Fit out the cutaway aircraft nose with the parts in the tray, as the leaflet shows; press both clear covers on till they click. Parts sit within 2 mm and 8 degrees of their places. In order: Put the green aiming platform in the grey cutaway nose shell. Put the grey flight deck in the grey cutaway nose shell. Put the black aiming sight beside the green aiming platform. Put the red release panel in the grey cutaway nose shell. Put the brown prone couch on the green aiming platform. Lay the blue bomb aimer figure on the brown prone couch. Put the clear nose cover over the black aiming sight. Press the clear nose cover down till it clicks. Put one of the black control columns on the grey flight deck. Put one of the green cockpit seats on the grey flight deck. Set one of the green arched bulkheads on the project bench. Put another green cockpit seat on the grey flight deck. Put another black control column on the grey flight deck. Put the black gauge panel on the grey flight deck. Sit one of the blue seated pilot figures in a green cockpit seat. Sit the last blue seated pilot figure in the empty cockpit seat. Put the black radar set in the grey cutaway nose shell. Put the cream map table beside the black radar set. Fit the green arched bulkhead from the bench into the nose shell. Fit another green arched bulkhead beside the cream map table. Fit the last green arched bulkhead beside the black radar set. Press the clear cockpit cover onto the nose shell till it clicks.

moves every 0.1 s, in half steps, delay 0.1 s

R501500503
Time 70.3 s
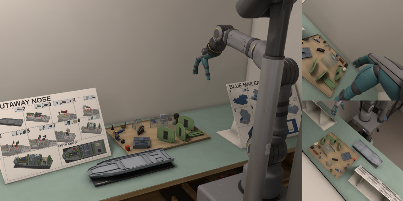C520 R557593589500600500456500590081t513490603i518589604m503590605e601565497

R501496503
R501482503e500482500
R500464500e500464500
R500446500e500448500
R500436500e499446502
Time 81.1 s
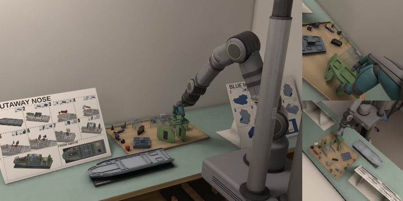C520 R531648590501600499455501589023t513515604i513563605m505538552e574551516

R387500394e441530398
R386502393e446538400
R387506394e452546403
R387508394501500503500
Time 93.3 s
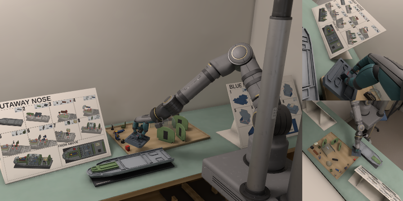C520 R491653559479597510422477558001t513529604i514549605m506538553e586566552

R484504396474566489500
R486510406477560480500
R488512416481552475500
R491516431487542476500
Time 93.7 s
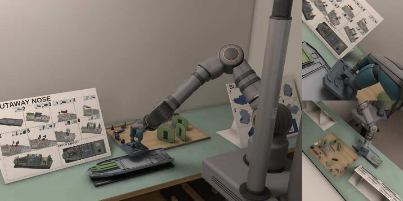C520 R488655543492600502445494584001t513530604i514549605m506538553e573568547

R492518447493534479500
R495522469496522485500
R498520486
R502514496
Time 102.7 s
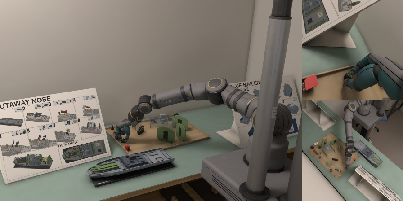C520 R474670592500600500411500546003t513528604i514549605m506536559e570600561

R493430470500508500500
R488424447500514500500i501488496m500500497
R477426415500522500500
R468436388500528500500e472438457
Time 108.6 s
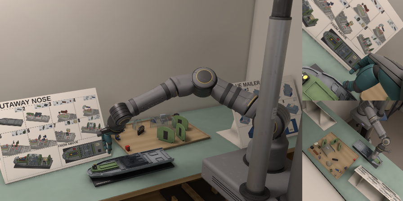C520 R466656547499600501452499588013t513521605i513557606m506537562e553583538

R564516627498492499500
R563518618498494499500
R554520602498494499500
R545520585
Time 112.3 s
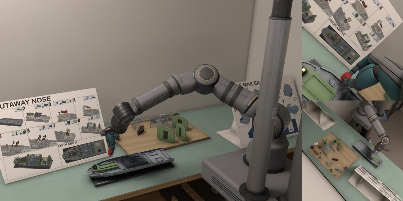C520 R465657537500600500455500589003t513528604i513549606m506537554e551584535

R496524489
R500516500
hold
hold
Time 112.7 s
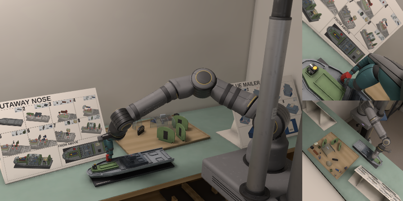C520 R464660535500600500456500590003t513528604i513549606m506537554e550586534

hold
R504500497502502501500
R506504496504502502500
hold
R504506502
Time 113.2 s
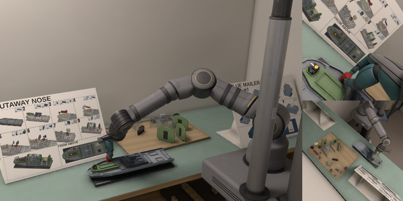C520 R465661535499600501457498590003t513528604i513549606m506537554e549585533

R503504504
R503506504
R503506504
R503506504
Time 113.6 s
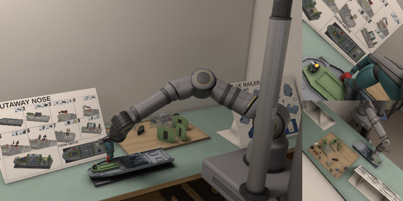C520 R465662535499600502457498590003t513528604i513549606m506537554e549586533

hold
R502502501
hold
hold
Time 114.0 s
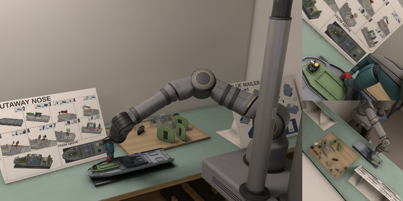C520 R465663535499600502457498590003t513528604i513549606m506537554e549586533

hold
Rt501509498i501491497m500501499
Rt500503499i500497499m500500499
Rt500499500i500501500m500499500
Rt500499500i500501500m500499501
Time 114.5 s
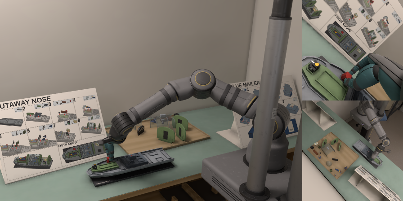C520 R465663535499600502457498590005t513527605i513551606m506537553e549586533

Rt500498500i500502500
Rt500498500i500502500
Rt500495500i499506500m500500501
Rt500496500m500500503
Rt500498500i500503500
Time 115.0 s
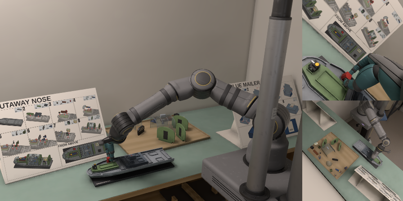C520 R465663535499600502457498590010t512523605i513555606m506537554e549586533

Rm500500506
hold
Rm499500504
hold
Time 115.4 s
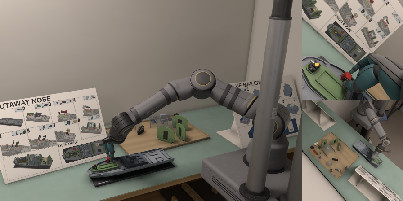C520 R465663535499600502457498590012t512522605i513557606m506536560e549586533

Rm500500502
hold
Rm500500501
R502496501
R502488501
R503478504
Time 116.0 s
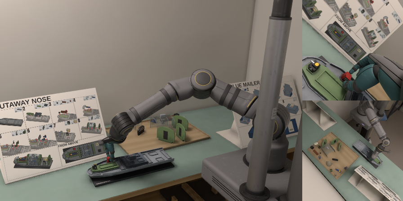C520 R465662535499600502457498590012t512522605i513557606m505536562e549586533

R507468512
R515462525t501498500i500501500
R525460548t501496500i500503500
R537460574502500501500t500497500e543466543
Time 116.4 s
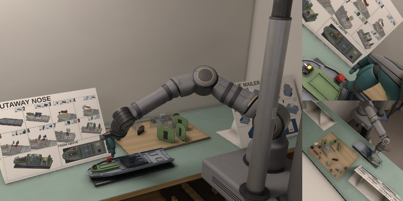C520 R468656540499600502457498590015t513520605i513558606m505536562e552582535

R551462601504500502500
R561466621
R568470634504500502500
R570474639
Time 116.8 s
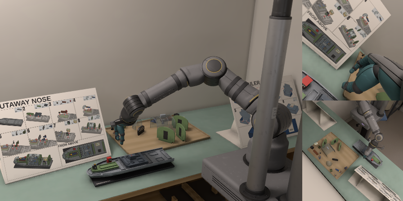C520 R476651557498600503457496590017t513519605i513560606m505536562e563575545

R571476642504500502500
R571480642504500502500
R573484643504500502500
R574488641504500502500
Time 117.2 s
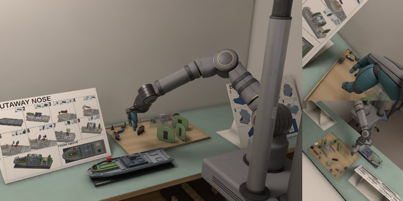C520 R488647582497600505456494590017t513519605i513560606m505536562e576571551

R573490643504498502500
R573492643504498502500
R573496643504500502500e551522536
R573498643504500502500
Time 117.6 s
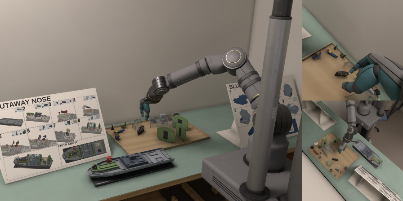C520 R502646609496600507456492589017t513519605i513560606m505536562e585571557

R573504643505500503500
R573508643
R572514640505500503500
R570520639
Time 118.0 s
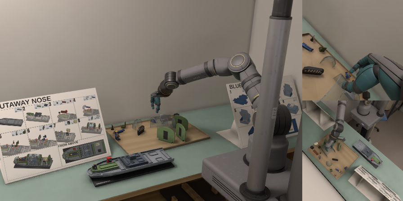C520 R513647631495599509456489589017t513519605i513560606m505536562e592579563

R566530633504500502500
R562538624504498502500
R551548601
R541554576504500500500
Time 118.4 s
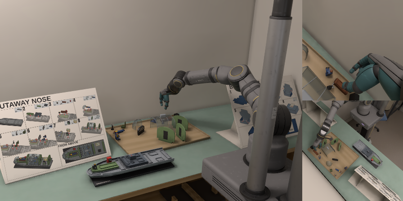C520 R524654654494599511455488589017t513519605i513560606m505536562e592594568

R524560545
R513558524
R505550509502500501500
R501536503
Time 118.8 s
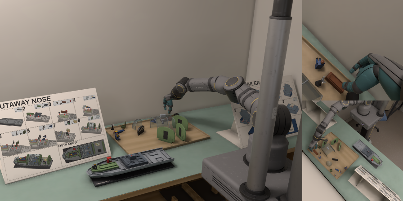C520 R527663658494599512456487589017t513519605i513560606m505536562e590603569

R502520501
hold
hold
hold
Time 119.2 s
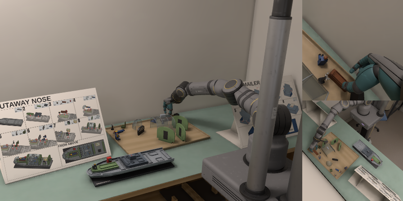C520 R527666658494599512456486589017t513519605i513560606m505536562e589605569

R496504498
R495510497
R494522495
R495530496500502500500
R497532496
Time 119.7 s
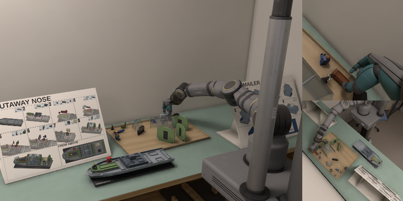C520 R526669658494599512456486589017t513519605i513560606m505536562e588607569

R498524499t500504500i500495500
R500514500t500506500i500493500
R500508500t500506500i500492500
Rt500505500i500492500
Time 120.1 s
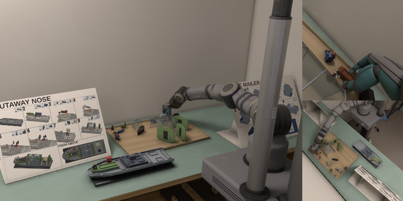C520 R525673658494599512456486589009t513524605i513554606m505536562e587609569

Rt500501500i500496499
Rt500505498i501493497m500500499
Rt501510497i502489496m500500497
R503490499t501512496i502488496
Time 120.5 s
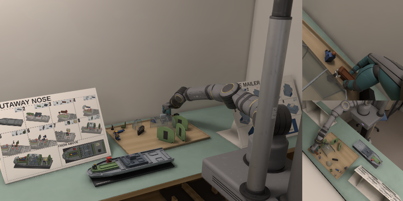C520 R525673658494599512456486589008t513524604i513552605m505537561e587609569

R503478499m500500497
R502458501m500500497
R499444497t501511497
R495434491
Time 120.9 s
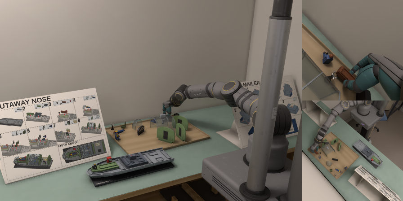C520 R525666657494599512456486589008t513524604i513552605m505537557e588605569

R489434477m500500497
R478434454
R468434429
R456436398m500500498
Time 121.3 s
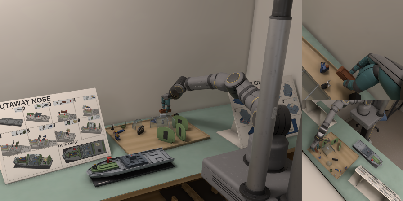C520 R521654649494599513456486589008t513524604i513552605m505537555e592594568

R446442378
R440452364
R435460359m500501499
R435468356
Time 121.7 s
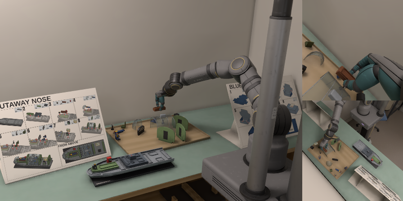C520 R511646626494599513456486589008t513524604i513552605m505537553e591577562

R433472356
R434478354
R435482355
R435488355e461478465
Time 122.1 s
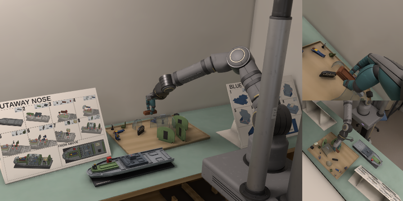C520 R501643604494599513456486589008t513524604i513552605m505538553e586568554

R433490356e455488469
R433494356
R433498356
R435504355
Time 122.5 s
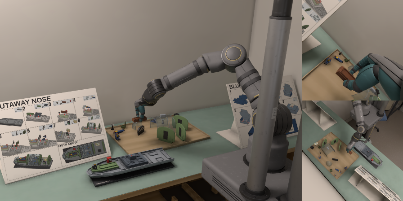C520 R488642576494599513456486589008t513524604i513552605m505538553e577566548

R435508355
R434512356
R434516356
R435526359
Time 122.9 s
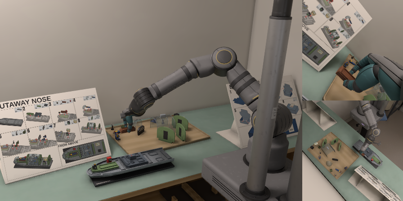C520 R478644554494599513456486589008t513524604i513552605m505538553e565569541

R438534363
R444544377
R452550394
R466556423
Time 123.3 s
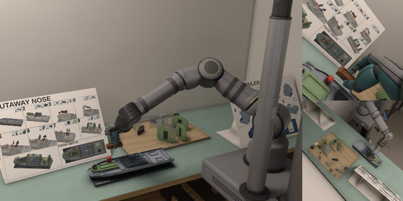C520 R467651532494599513457486589008t513524604i513552605m505538553e552578531

R479554452
R492546476
R497534492
R501520498
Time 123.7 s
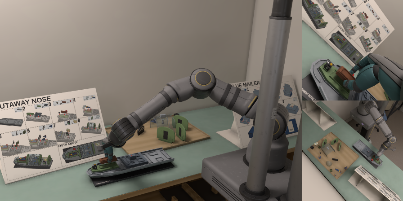C520 R464660525494599513456486589008t513524604i513552605m505538553e547585527

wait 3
R501498503
hold
hold
R501498503
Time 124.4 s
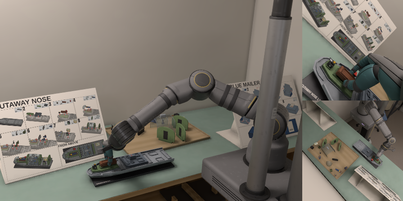C520 R464661525494599512456486589008t513524604i513552605m505538553e547585527

hold
R501498503
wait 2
R501502503496500498500
R499504502495502496500
R499506502495502496500
R502506501
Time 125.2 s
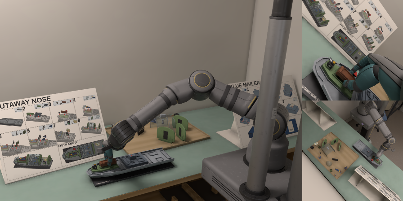C520 R464661526495599511457488589008t513524604i513552605m505538553e546586527

R504506502498500499500
R503506504
R503506504
R503506504
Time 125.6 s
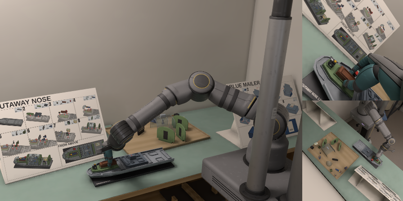C520 R464662526496599510457489590008t513524604i513551605m505538553e546587527

hold
hold
R501498503
R501494503
R503490504
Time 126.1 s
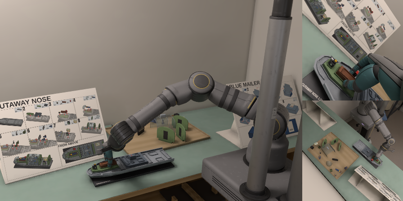C520 R464663526496599510457489590008t513524604i513551605m505538553e546587527

R503488504499502502500e504498506
Re503502508
R502494501
hold
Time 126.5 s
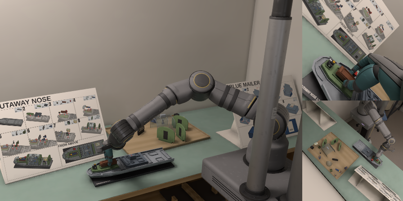C520 R465661526496599510458490590008t513524604i513551605m505538553e547587528

hold
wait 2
R500500500500498500500
R498500499
R498502499
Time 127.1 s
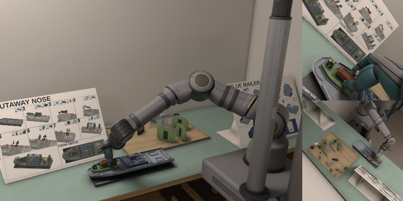C520 R464661526496599510457490590008t513524604i513551605m505538553e547587528

R500504500
R502506501
R503506504
R503506504
